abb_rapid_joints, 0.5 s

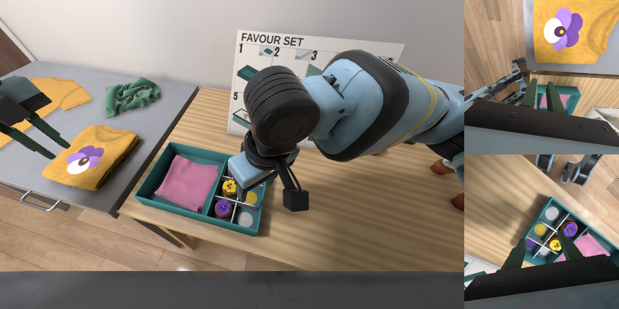R joints 120 23 -81 123 92 -98 68, 375 -50 102, 1 1 -100, -53 85 1, 62. L joints 121 73 -70 113 107 -104 -71, 428 357 171, -7 -15 -99, 90 -43 0, 20. Torso joints 322. Base. Head 0 53. Camera 215 0 434, 60 0 -80, 0 -100 0
T_ROB_R: MoveAbsJ [120.1,23.4,-80.8,123.1,92.1,-97.6,67.8], vmax, fine, tool0;
T_ROB_R: g_MoveTo 62.0;
T_ROB_L: MoveAbsJ [121.3,72.7,-70.3,113.4,106.8,-104.0,-71.2], vmax, fine, tool0;
T_ROB_L: g_MoveTo 19.8;
Set_torso [322.4];
Set_base [0.0,0.0,0.0];
Set_head [0.0,53.2];

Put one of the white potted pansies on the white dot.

T_ROB_R: MoveAbsJ [118.6,44.0,-79.0,125.8,92.2,-98.1,46.3], vmax, fine, tool0;
T_ROB_L: MoveAbsJ [121.2,72.7,-70.3,113.3,106.7,-103.9,-71.3], vmax, fine, tool0;
Set_base [0.0,0.1,0.0];
